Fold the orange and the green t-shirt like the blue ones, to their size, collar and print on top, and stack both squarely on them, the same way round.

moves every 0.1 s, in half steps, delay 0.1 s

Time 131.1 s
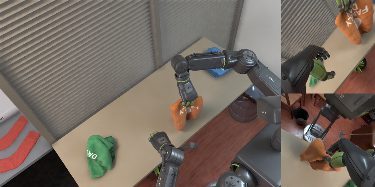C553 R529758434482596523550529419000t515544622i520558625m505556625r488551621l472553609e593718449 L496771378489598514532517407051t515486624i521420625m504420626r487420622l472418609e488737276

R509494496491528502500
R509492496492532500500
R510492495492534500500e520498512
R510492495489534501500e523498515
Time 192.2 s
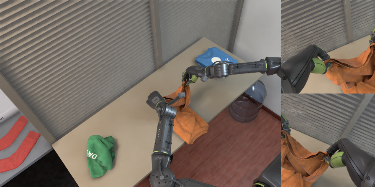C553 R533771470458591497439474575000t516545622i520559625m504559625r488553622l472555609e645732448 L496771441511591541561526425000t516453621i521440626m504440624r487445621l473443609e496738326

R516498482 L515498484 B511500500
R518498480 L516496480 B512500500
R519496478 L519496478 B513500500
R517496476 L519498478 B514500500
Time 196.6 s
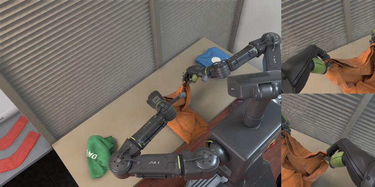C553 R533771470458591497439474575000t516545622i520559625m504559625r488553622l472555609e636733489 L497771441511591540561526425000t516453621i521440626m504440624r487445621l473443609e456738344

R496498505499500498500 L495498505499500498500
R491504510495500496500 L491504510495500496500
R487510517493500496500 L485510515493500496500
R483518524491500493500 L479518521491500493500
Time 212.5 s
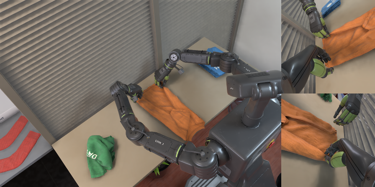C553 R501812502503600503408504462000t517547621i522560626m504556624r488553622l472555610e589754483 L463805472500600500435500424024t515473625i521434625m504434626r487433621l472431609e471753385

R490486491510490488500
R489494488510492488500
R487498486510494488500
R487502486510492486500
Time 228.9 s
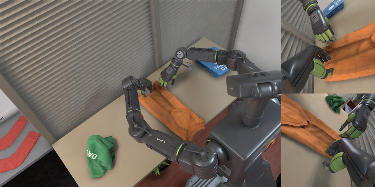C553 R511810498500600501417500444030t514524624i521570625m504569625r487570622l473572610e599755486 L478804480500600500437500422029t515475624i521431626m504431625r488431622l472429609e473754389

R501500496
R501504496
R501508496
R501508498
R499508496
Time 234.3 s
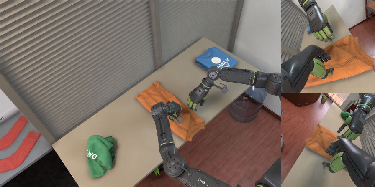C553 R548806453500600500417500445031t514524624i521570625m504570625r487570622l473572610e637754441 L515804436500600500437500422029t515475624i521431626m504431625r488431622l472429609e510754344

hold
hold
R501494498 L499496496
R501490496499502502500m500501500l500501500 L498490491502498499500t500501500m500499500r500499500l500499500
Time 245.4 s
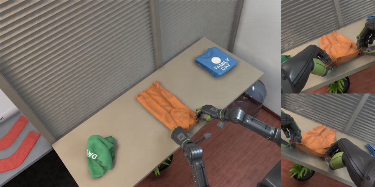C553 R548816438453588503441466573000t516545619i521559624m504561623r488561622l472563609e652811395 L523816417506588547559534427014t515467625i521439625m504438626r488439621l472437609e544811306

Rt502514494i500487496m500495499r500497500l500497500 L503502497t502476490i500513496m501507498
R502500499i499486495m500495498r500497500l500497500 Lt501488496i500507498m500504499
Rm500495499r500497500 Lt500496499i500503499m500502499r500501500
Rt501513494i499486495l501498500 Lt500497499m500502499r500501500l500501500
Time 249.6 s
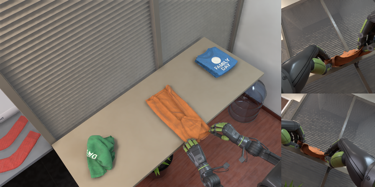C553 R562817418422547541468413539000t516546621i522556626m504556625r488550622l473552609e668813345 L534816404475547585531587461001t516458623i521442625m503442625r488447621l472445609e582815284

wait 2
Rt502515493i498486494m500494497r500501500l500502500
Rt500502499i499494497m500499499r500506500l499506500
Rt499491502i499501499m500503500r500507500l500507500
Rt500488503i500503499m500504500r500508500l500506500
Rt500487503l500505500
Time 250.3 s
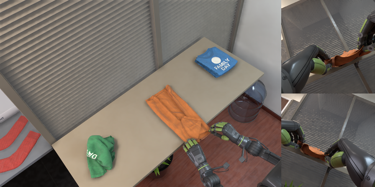C553 R562817418422547541468414539000t515544622i521557626m504557625r488555622l472557609e669813345 L534816404475547585532587461001t516458623i521442625m503442625r488447621l472445609e582815284

Ri500504500m500504500r500505500l500506500
Rt500494500i500506500m500506500r500506500l500507500
Ri500505501r500505500
Rl500503500
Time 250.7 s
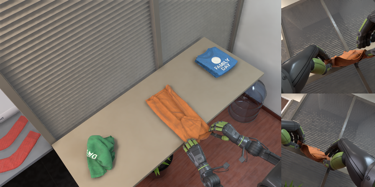C553 R562817418422547541468414539016t515531625i521562625m504562625r488562622l472564609e669813345 L534816404475547585532587461001t516458623i521442625m503442625r488447621l472445609e582815284

Rt500496500i500503500m500503500r500504500l500504500
Rt500497500
hold
hold
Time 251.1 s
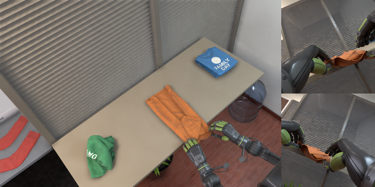C553 R562817418422547541468414539023t515528624i521566625m504566625r488567622l472569609e669813345 L534816404475547585532587461001t516458623i521442625m503442625r488447621l472445609e582815284

Rt500499500i500501500m500501500r500501500l500501500
R502500499
R505500497t500497500i500503500m500503500r500502500l500503500
R508498494r500502500
R513498491t500496500i500504500m500504500r500504500l500504500
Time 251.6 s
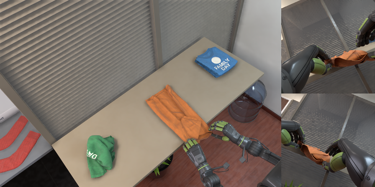C553 R563817417422547541468413539029t515525624i521569625m504569625r488570622l472572609e669813345 L534816404475547585532587461001t516458623i521442625m503442625r488447621l472445609e582815284

R515500490t500497500
R513500489t500496500i500504500m500504500r500504500l500503500
R513502489t500495500i500504500m500504500r500504500l500504500e513494489
R513504489e513494491
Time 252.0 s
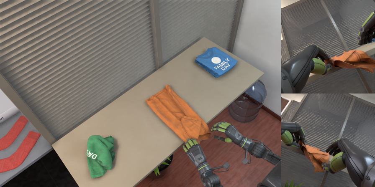C553 R566817415422547541468413539038t515521624i521573625m504574625r487574622l472576609e671812342 L534816404475547585532587461001t516458623i521442625m503442625r488447621l472445609e582815284

R512508489t500495500i500505500m500505500r500505500l500505500e511494491
R512512489m500503500r500503500e509494490
R509516490t500494500i500506500m500505500r500506500l501505500e509494492
R509516492t500497500i500503500r500503500l500503500e506496493
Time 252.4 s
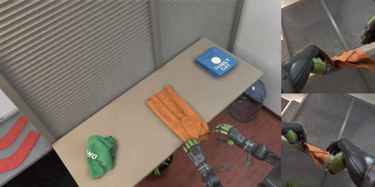C553 R568819412422547541468414539048t515515624i521579625m504579625r487579622l472581609e674810340 L534816404475547585531587461001t516458623i521442625m503442625r488447621l472445609e582815284

R505512495t501496500i500503500m500504500r500504500l500503500e504498495
R503506497r500502500l500502500e501498496
R501502498e501498498
R500500500500502500500
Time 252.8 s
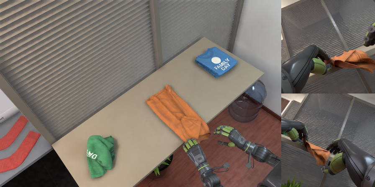C553 R570822411422547541468413539056t515511624i521582625m503583625r487583622l472585609e675810339 L534816404475547585532587461001t516458623i521442625m503442625r488447621l472445609e582815284

hold
hold
R500500500
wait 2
R498500501
hold
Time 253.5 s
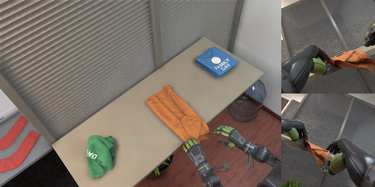C553 R570822411422547542469413539057t515511624i521582625m503583625r487583622l472586609e674810338 L534816404475547585532587461001t516458623i521442625m503442625r488447621l472445609e582815284

hold
hold
R500502500502500501500i500501500e506502508
R500504500503500503500t500498500i500502500m501502500r500502500l500502500
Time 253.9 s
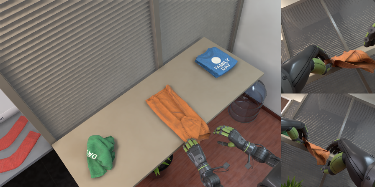C553 R569822411422547542469413539057t515511624i521582625m503583625r487583622l472586609e674810338 L534816404475547585532587461001t516458623i521442625m503442625r488447621l472445609e582815284

R499508502507500506500
R495512505512500510500t500497500i500503500m500503500r500503500l500502500
R491514508514500510500e482510518
R488512511514500510500t500497500i500503500m500503500r500503500l500502500
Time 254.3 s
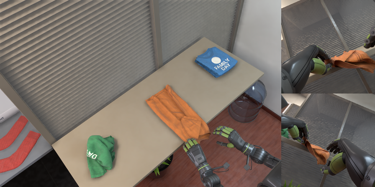C553 R568824412420540545473409533062t515508624i521585625m504586625r487586622l472588609e673810339 L534816404475547585531587461001t516458623i521442625m503442625r488447621l472445609e582815284

R485510515514500510500m500502500r500502500
R483508516512500510500e477512531
R479506521507500506500e485512539
R476504526e486512542
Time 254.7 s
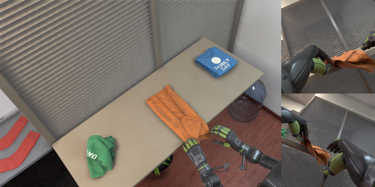C553 R565826416417530548480405525066t515506624i521587625m504588625r487588622l472590609e668813345 L534816404475547585532587461001t516458623i521442625m503442625r488447621l472445609e582815284

R471502529e482512541
R471502529
R479500523
R485498515t500502500i500499500r500497500l500498500
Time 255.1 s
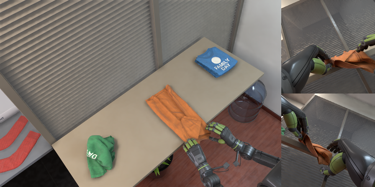C553 R559826422417529548481405524066t515506624i521587625m504588625r487588622l472590609e664815353 L534816404475547585532587461001t516458623i521442625m503442625r488447621l472445609e582815284

R494498507t500506500i500497500m500499500
R501496502t500505500i500495500m500495500r500496500l500497500
R504494499r500497500l500497500
R502492499t500504500i500495500m500495500r500495500l500495500
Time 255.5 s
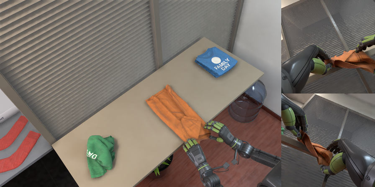C553 R558826424417529548480405524060t515510624i521585625m504586625r487585622l472587609e663816355 L534816404475547585532587461001t516458623i521442625m503442625r488447621l472445609e582815284

R501492498t500501500i500499500m500500501r500494500l500494500
R501494498t500507500i500496500m500499500r500495500l500495500
R501494498t500504500i500495500m500495500r500497500
R500492500t500504500r500496500l500496500
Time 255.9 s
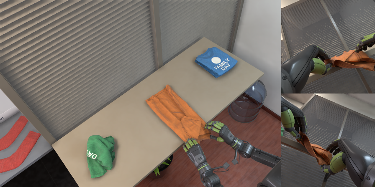C553 R558825423417530548480405524053t515514624i521581625m504583626r487579622l472580609e663816355 L534816404475547585532587461001t516458623i521442625m503442625r488447621l472445609e582815284

R500492500t500504500i500495500m500495500
R502494501i500495500m500495500r500495500l500495500
R502494499t500504500i500495500m500495500r500496500
R501492498t500503500i500496500m500495500r500495500l500495500
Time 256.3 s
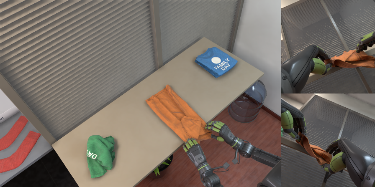C553 R559824423417530548480405524039t515520624i521573625m504575625r487573622l472575609e664816355 L534816404475547585532587461001t516458623i521442625m503442625r488447621l472445609e582815284

R501492496t500504500i500496500m500495500r500496500
R503492497i500496500m500495500r500495500l500495500
R503492497t499504500i500496500m500495500
R503494497t499504500i500496500m500495500r500495500l500495500
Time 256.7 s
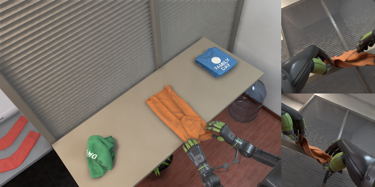C553 R559822423417529548480405524029t516523624i521568625m504569625r487568622l472569609e664816354 L534816404475547585532587461001t516458623i521442625m503442625r488447621l472445609e582815284

R503494497t500504500i500496500m500495500
R503494497t500504500i500495500m500495500r500495500l500495500
R503492497t500504500i500495500m500495500
R504492495t500504500i500495500m500495500r500495500l501495500
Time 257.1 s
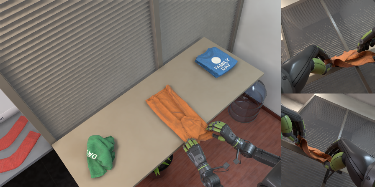C553 R559821422417529548480405524019t515528624i521562625m504562625r487562622l472564609e665815353 L534816404475547585532587461001t516458623i521442625m503442625r488447621l472445609e582815284

R504494495t500504500i500496500m500496500
R503492497t500505500i500495500m500494500r500494500l500494500
R502490499t500505500i500495500m500494500r500494500l500495500
R502488499t500505500i500495500m500494500r500494500l500494500
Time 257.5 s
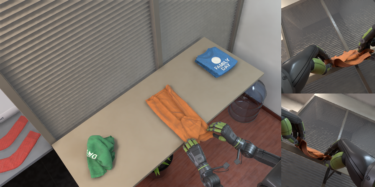C553 R560820421417529548480405524008t515533624i521557626m504556626r487556622l472558609e666815352 L534816404475547585532587461001t516458623i521442625m503442625r488447621l472445609e582815284

Rt500505500i500494500m500494500r500494500l500494500
Rt500506500i500494500m500494500r500494500l500494500
Rt500507499i500493498m500494499
Rt500506498i499496498m500497498
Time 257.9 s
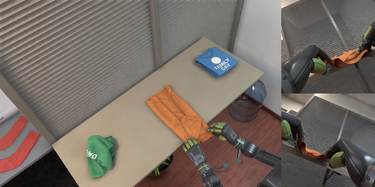C553 R560819421417529548480405524001t515535625i522552626m504551627r487549622l472551610e666815352 L534816404475547585532587461001t516458623i521442625m503442625r488447621l472445609e582815284

Rt501518494i498490496m501493496
Rt503529489i498484494m501490495
Rt504534485i498481492m501488494
hold
hold
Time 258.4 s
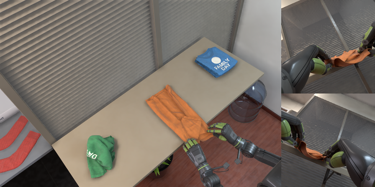C553 R560819421417529548480405524000t515538625i525550626m503551627r487547622l472549609e666815352 L534816404475547585532587461001t516458623i521442625m503442625r488447621l472445609e582815284

Rt505533485i496481492
hold
R500494500i497481491 L500496500
R499490502498500499500 L499494502
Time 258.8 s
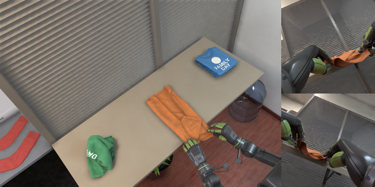C553 R560819421417529548480405524000t514538625i522550626m502550627r487547622l472549609e666815352 L534816404475547585532587461001t516458623i521442625m503442625r488447621l472445609e582815284

R499486504495500496500 L498488501
R498482506491500493500 L498484501499500498500
R496474507490500491500 L497478503
R495466509487500488500 L496472505
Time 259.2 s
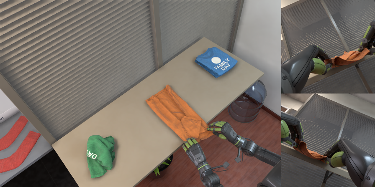C553 R560816422418533547478406528000t514539625i522551626m502551627r487547622l472549609e667815352 L533814404475548584532586461001t516458623i521442625m503442625r488447621l472445609e580815284

R492460512485500487500i497480491 L495468505498500499500
R492454514483500487500 L492462506497500497500
R489446516485500487500 L488454511497500497500
R488442520486500490500 L488448513495500496500
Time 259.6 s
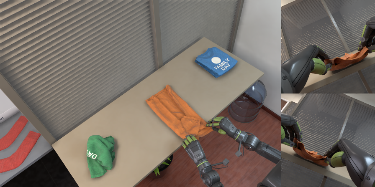C553 R559809424422546543470413538000t514539625i521551626m502550627r487547622l472549609e667815354 L532808405476549584533585459000t516458623i521442625m504442625r488447621l472445609e576816284

R486440521490500491500 L487442515493500494500
R485436523492500491500 L487436517491500493500
R483434524491500493500 L484432520491500493500
R482434526491500493500e462500566 L481432522491498493500e429490544
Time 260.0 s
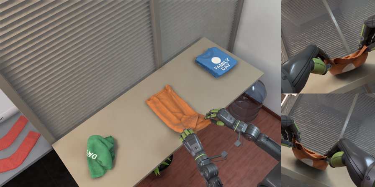C553 R556796428425554538463418545000t514539625i521551626m502550627r487547622l472549609e661817362 L530796408478554581536581455000t516458623i521442625m504442625r488447621l472445609e564816289

R482434526491498493500e466494588 L481432522493498494500e431486551
R482434526491498493500e468488599 L481430522493500494500e436482557
R480432526493500494500e466480605 L481430524494500492500
R480432526495500495500e467470607 L481428524493500494500
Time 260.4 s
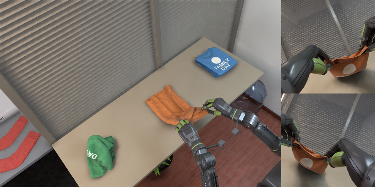C553 R551782434428560534459424550000t514539625i521551626m502550627r487547622l472549609e653816379 L526782413481560577540577450000t516458623i521442625m504442625r488447621l472445609e549813299

R480432526495500496500e470460606 L479428523495500496500
R480430526497500497500e469454599 L478430525
R480430527499500498500e460452580 L478428527499500498500
R478430527499500498500e457450569 L478428527499500498500
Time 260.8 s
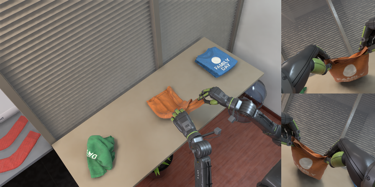C553 R547768440430564532457427553000t514539625i521551626m502550627r487547622l472549609e646808401 L521768419483564575543573447000t516458623i521442625m504442625r488447621l472445609e538807314

R478428527499500498500e459442570 L478426527499500498500e441444552
R478428527498500499500e460440561 L477428529e439438547
R478428527498500499500 L476426526499500498500t501490496i500508497m501504498
R478428525498500499500 L478426525t500492497i500507498m501503499
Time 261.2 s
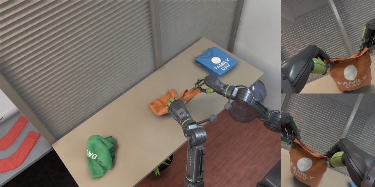C553 R542753447431565531456428554000t514539625i521551626m502550627r487547622l472549609e637796416 L516753426484565574544572446000t516458623i521442625m504442625r488447621l472445609e527796326

R481428524500500500500 L481426522
R481428522504500501500e471442537 L481426522503500503500t500492497e471442535
R481428522505500504500e484436543 L482426520e462438524
R484428520e484438535 L482428520505500504500l500501500e469440522
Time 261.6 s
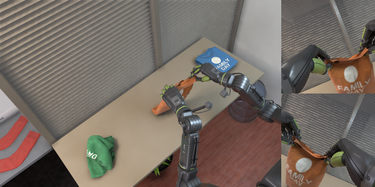C553 R537738453431566531456428554000t514539625i521551626m502550627r487547622l472549609e629784424 L511737432484566574544572446000t516458623i522442625m504442625r488447621l472445609e521783336

R484430518503500503500 L484430518505498504500t500491497e482448526
R487434517505500504500 L485436516505500504500
R489442516 L488442513503500503500r500501500
R490446512503500503500 L490446512503500503500
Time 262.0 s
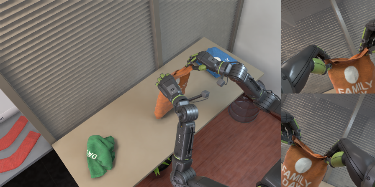C553 R533723458430563533457426552000t514539625i521551626m502550627r487547622l472549609e624772430 L507723436483563576542574448000t516458623i522442625m504442625r488447621l472446609e516771341

R491454510503500503500e494462513 L493454510503500503500i499508498e489460509
R493462509503500503500e500466515 L494462507e487466502
R496470505e501472511 L495468505504500501500i499508497m500504498e489472501
R498478501501500502500e502478509 L497476503e492478500
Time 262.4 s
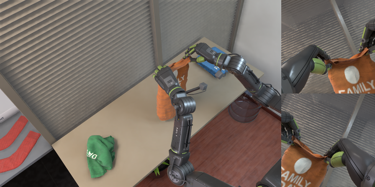C553 R531714460429562534459424551000t514539625i521551626m502550627r487547622l472549609e622763433 L505714439482562577541576449000t516458623i521443626m504442625r488448621l472446609e514763344

R499482502 L498484499
R499490502 L501490498
R501494498
hold
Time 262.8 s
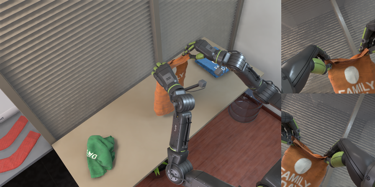C553 R530710461428560534460423550000t514539625i521551626m502550627r487547622l472549609e622760434 L504710440482561577541576450000t516458623i521443626m504443625r488448621l472446609e512760344

hold
hold
hold
hold
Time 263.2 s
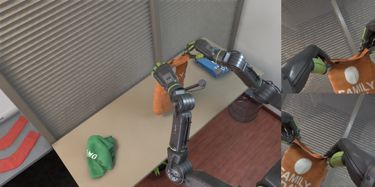C553 R530710461428560534460423550000t514539625i521551626m502550627r487547622l472549609e622760434 L504709440482560578541576450000t516458623i521443626m504443625r488448621l472446609e512760344

R503496497
L503496497
R503496497
hold
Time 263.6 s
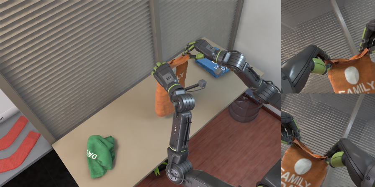C553 R530709461428560534460423550000t514539625i521551626m502550627r487547622l472549609e622760434 L504710440482561577541576450000t516458623i521443626m504443625r488448621l472446609e512760344

L501498496499500502500
hold
hold
hold
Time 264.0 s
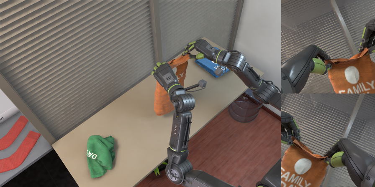C553 R530709461428560534460423550000t514539625i521551626m502550627r487547622l472549609e622760434 L504709440481561577540577450000t516458623i521443626m504443625r488448621l472446609e512760344

hold
hold
hold
hold
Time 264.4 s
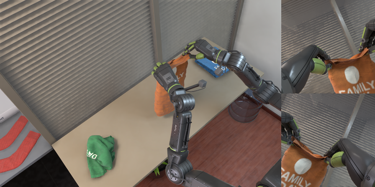C553 R530709461428560534460423550000t514539625i521551626m502550627r487547622l472549609e622760434 L504709440481561577540577450000t516458623i521443626m504443625r488448621l472446609e512760344

hold
hold
R507496498 L507496498
R511496497 L511496497500498500500
R520496495500498500500 L522496496
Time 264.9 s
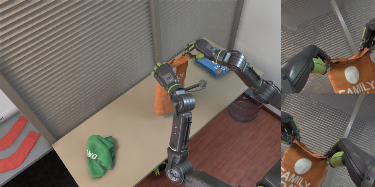C553 R531709461428560534460423550000t514539625i521551626m502550627r487547622l472549609e623760434 L505709440481561577541576450000t516458623i521443626m504443625r488448621l472446609e512760344

R528496496500496500500 L531496492500498500500
R539496495500496500500 L542496491500496500500e501494504
R547496495500496500500 L551494490502494501500e498486501
R554494493500494500500 L560492488500494500500t501489496i499509497e498482506
